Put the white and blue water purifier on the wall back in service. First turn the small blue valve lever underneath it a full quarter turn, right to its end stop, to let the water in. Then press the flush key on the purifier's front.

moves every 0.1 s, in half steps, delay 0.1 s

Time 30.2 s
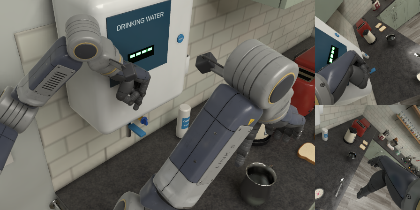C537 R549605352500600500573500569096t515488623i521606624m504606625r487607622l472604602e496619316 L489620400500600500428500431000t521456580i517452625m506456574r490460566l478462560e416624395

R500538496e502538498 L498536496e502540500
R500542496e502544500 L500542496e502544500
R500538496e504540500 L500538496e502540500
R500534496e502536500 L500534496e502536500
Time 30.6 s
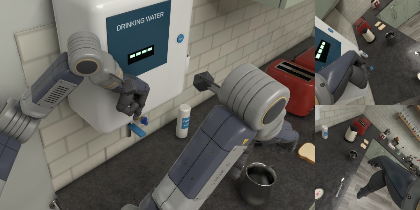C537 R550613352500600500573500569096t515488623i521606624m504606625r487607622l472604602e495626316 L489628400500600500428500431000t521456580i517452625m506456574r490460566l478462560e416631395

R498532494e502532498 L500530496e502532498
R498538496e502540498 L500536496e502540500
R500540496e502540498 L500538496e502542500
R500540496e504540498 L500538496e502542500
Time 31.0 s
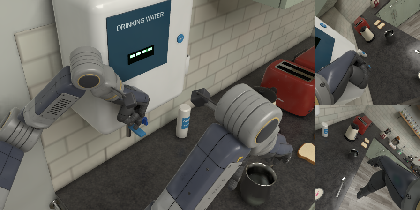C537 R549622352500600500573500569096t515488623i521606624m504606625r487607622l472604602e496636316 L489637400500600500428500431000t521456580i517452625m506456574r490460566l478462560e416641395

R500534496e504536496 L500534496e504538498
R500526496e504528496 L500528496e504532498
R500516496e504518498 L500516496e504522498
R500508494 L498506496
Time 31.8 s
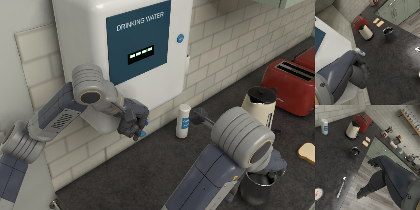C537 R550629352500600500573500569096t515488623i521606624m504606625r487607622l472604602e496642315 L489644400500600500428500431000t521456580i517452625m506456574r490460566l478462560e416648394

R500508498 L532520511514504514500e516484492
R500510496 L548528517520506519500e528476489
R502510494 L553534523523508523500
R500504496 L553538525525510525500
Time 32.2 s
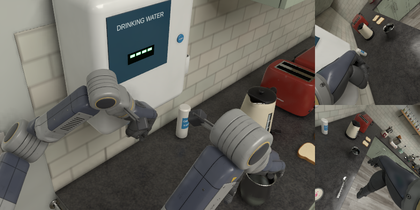C537 R549631352500600500573500569096t515488623i521606624m504606625r487607622l472604602e496644316 L495648403491599508426499433000t521456580i517452625m506456574r490460566l478462560e420645393

L549540529525508525500
L545542535525508523500
L539546537525510523500
R498500496 L535548541525510525500
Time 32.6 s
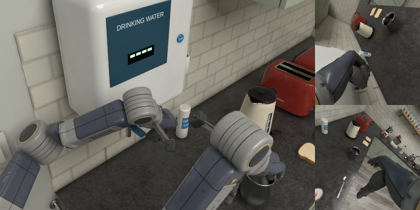C537 R550631352500600500573500569096t515488623i521606624m504606625r487607622l472604602e496644316 L506658412472591529422496438000t521456580i517452625m506456574r490460566l478462560e431645390

L531548543525508525500
L527550545525508523500e530510491
L523552547525510523500
L519552549525510525500
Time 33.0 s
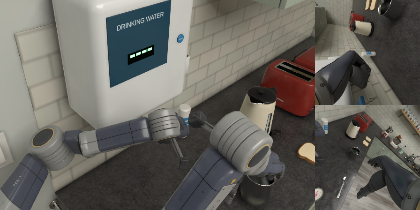C537 R550631352500600500573500569096t515488623i521606624m504606625r487607622l472604602e496644316 L512669424458577547419492442000t521456580i517452625m506456574r490460566l478462560e438647388

L517554550525510525500
L515554552525510523500
L513554552525510523500
L509554554525510523500
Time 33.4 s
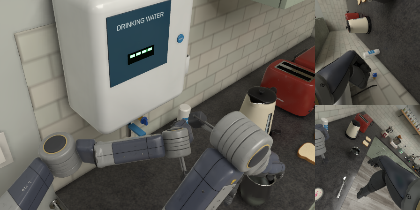C537 R550631352500600500573500569096t515488623i521606624m504606625r487607622l472604602e496644316 L516679434450561562417487446000t521456580i517452625m506456574r490460566l478462560e442652387

L504554556525510523500
L500552558525510523500
L496550558523512523500e516526494
L492546558523512523500e510528496
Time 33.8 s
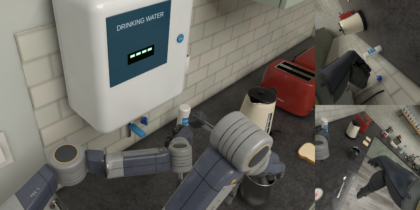C537 R550631352500600500573500569096t515488623i521606624m504606625r487607622l472604602e496644316 L517690448446538575416482448000t521456580i517452625m506456574r490460566l478462560e446659386

L489542556525512523500
L485538552525512523500
L481534549523512523500
L481522540519510521500
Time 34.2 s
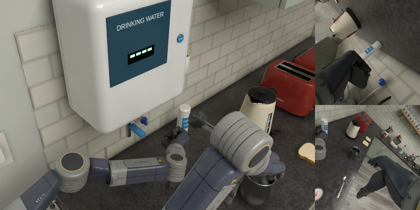C537 R550631352500600500573500569096t515488623i521606624m504606625r487607622l472604602e495644316 L515699461448514584416476452000t521456580i517452625m506456574r490460566l478462560e447665386

L481512528516508516500
L484504518512506510500
L488500510510504506500
L492500504506502504500
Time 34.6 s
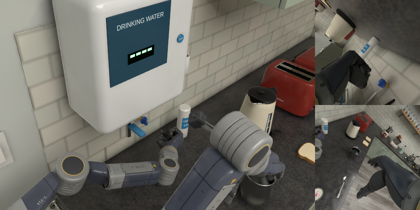C537 R550631352500600500573500569096t515488623i521606624m504606625r487607622l472604602e495644316 L511702469452497588416471454000t521456580i517452625m506456574r490460566l478462560e445669387

L494500502
L496498500502500502500
L496498498
hold
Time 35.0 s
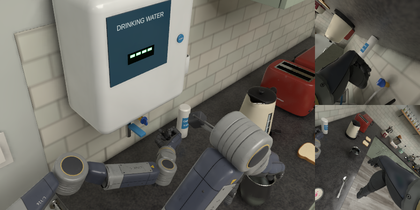C537 R549631352500600500573500569096t515488623i521606624m504606625r487607622l472604602e495644316 L510702470453494588417470454000t521456580i517452625m506456574r490460566l478462560e444669387

hold
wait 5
R498498494 L498494494
hold
hold
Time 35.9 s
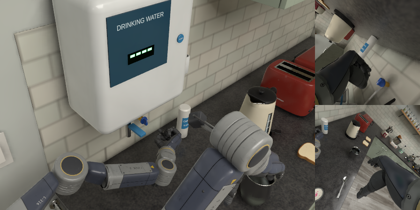C537 R549631352500600500573500569096t515488623i521606624m504606625r487607622l472604602e495644316 L510702470453493588417470453000t521456580i517452625m506456574r490460566l478462560e444669387

hold
L484496512
L467494529
L461494539e478494509
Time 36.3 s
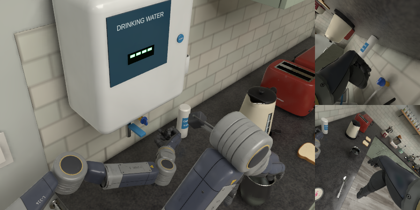C537 R549631352500600500573500569096t515488623i521606624m504606625r487607622l472604602e495644316 L509701471453493588417470453000t521456580i517452625m506456574r490460566l478462560e443669388

R498498496 L463498537e484496508
L467496527
L474496515
L480496499
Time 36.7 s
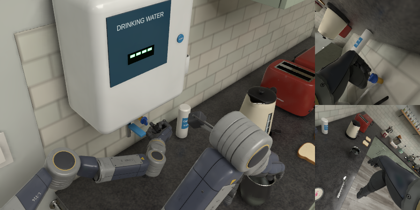C537 R549631352500600500573500569096t515488623i521606624m504606625r487607622l472604602e496644316 L500701479453493588417470453000t521456580i517452625m506456574r490460566l478462560e436668391

L482494490
L486494488500500504500
L488494488498498508500
L488494488498496512500i500502499
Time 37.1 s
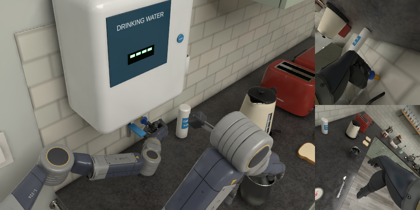C537 R549631352500600500573500569096t515488623i521606624m504606625r487607622l472604602e496644316 L498701479454493588417469454000t521456580i517448626m506456575r490460566l478462560e433666392

L488494488496496514500i501507498
L488494488496496516500i502510497
L488494490496496518500i502513496
L488496490493496520500i502515496
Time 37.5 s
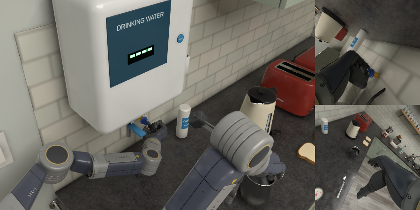C537 R550631352500600500573500569096t515488623i521606624m504606625r487607622l472604602e495644316 L496700477453491588422458454000t521456580i515441627m506456575r490460566l478462560e433665392

L486496490493494522500i503517495
L486496490493494524500i503520494
L484496490493496526500i504522494
L486494490493496526500i504523493
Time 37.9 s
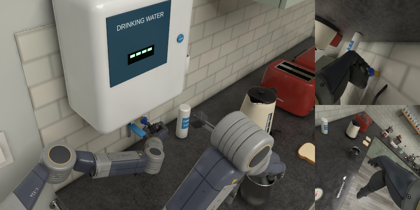C537 R550631352500600500573500569096t515488623i521606624m504606625r487607622l472604602e495644316 L496700476452487587431444454000t521456580i515442627m506456575r490460566l478462560e435664391

R496498494 L488490492495496524500i503519493
Re504498500 L492490494495498522500e520496491
L496488496495500520500i502512495
L498486496498500512500i502512495
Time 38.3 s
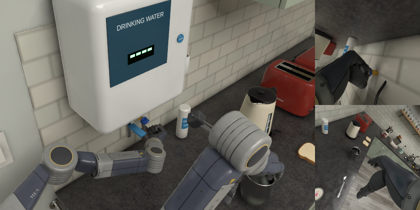C537 R549631352500600500572500569096t515488623i521606624m504606625r487607622l472604602e495644316 L494701476454484587441432456000t521456580i517453624m506456575r490460566l478462560e437664391

hold
L498486496502498502500i501511495
hold
Li499509496
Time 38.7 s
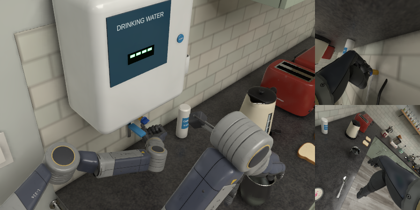C537 R550631352500600500573500569096t515488623i521606624m504606625r487607622l472604602e495644316 L494700476454483587446428457000t521456580i521457623m506456575r490460566l478462560e438663390

hold
Re504500498 Li500508496e500518500
Li500506497e494532500
Le496540500
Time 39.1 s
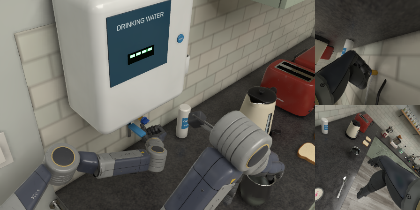C537 R549631352500600500573500569096t515488623i521606624m504606625r487607622l472604602e495644316 L493701476453484587446428457000t521456580i518457623m506456575r490460566l478462560e437667391

Li501505498e500540498
Li500505498e502540496
Li500503499e504538494
Li500504498e502542490
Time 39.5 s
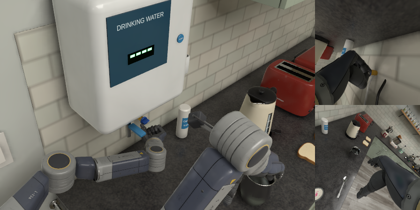C537 R549631352500600500573500569096t515488623i521606624m504606625r487607622l472604602e495644316 L493701476453484587446428457000t521456580i518456623m506456575r490460566l478462560e435676390

Le506542488
Le510538486
Li499500500e512536484
Li498499500e514532484
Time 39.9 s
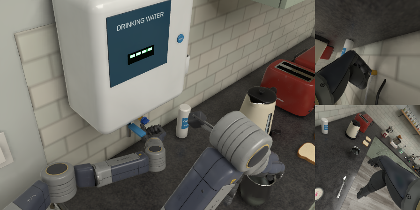C537 R549631352500600500573500569096t515488623i521606624m504606625r487607622l472604602e495644316 L493701476453484587446428457000t521457580i518456623m506456575r490460566l478462560e435683389

Le516532482
L508486496i499502499e519532478
Li499502499e521530477
Le521526477
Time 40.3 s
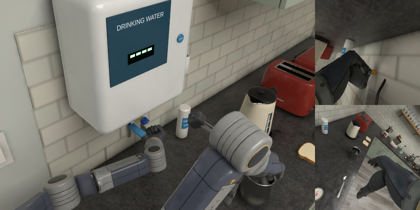C537 R549631352500600500573500569096t515488623i521606624m504606625r487607622l472604602e495644316 L493701475453483587446428457000t521456580i518455623m506456575r490460566l478462560e437691385

Li499501500e521520479
Li499500500e523520477
L514488488i498500500e527518475
L527492477i498498500
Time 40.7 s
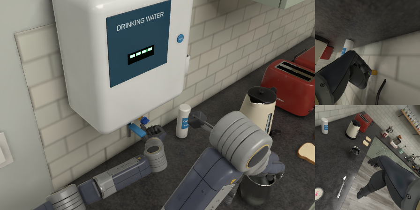C537 R549631352500600500573500569096t515488623i521606624m504606625r487607622l472604602e495644316 L493701475453483587446427457000t521456580i518455624m506456575r490460566l478462560e441698380

L543488459504506494500i498498500
L555478445506508486500i498498500
L556462439506506482500i499498501
L554442439507506480500
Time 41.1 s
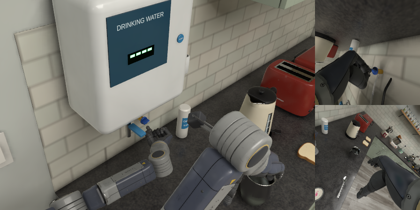C537 R549631352500600500573500569096t515488623i521606624m504606625r487607622l472604602e496644316 L501699469455483588442431457000t521456580i518455624m506456575r490460566l478462560e444699377

L548426441507508480500i500498501
R496498498 L545420445506506482500i500498501
R498498496 L543414449506506484500
L541412451506506484500
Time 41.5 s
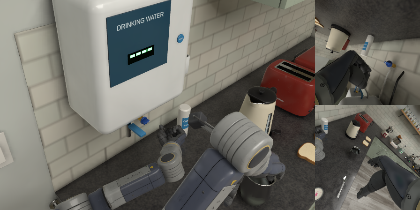C537 R549631352500600500572500569096t515488623i521606624m504606625r487607622l472604602e495644316 L513682455457485589429444457000t521456580i518453624m506456575r490460566l478462560e451695375

L539410453506506484500
L537406457506506484500
R498498498 L531402463506506484500
L527402465506506484500
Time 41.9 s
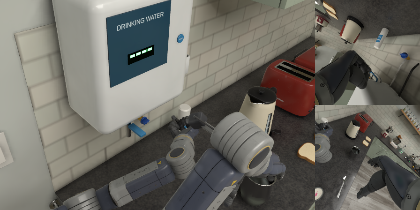C537 R550631351500600500573500569096t515488623i521606624m504606625r487607622l472604602e495644316 L522662446460486590421455458000t521456580i518453624m506456575r490460566l478462560e457687373

L521398471506506482500
L515396478506506482500
L510394486506506484500
L504392492506506484500
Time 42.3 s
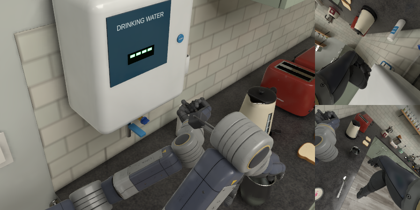C537 R550631352500600500573500569096t515488623i521606624m504606625r487607622l472604602e495644316 L526643441462487591415466460000t521456580i518453624m506456575r490460566l478462560e461678372

L500392494506506482500
L496392496506506482500
L494392500507508480500
L492394504509508480500
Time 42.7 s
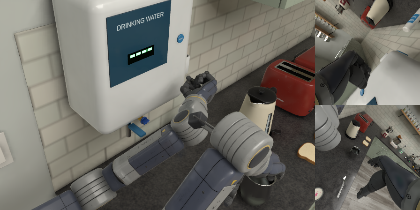C537 R550631352500600500573500569096t515488623i521606624m504606625r487607622l472604602e495644316 L527617441464488593409481463000t521456580i518453624m506456575r490460566l478462560e464661371

L488404506509508480500
L486420508507508480500
L486446512506506482500
L484470512506506484500
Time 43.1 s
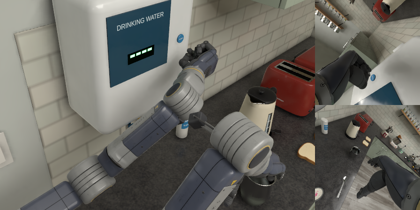C537 R550631352500600500573500569096t515488623i521606624m504606625r487607622l472604602e495644316 L525599442467488594406495467000t521456580i518453624m506456575r490460566l478462560e463653370

L482488516504504490500
L480496517
L480500517
L482498514502500500500
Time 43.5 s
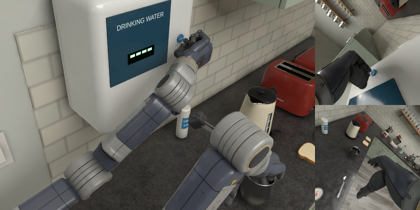C537 R550631352500600500573500569096t515488623i521606624m504606625r487607622l472604602e495644316 L521595447469488594405503469000t521456580i518453624m506456575r490460566l478462560e460653374

L484498512
L482498512
L480498513
L480498515i499499500
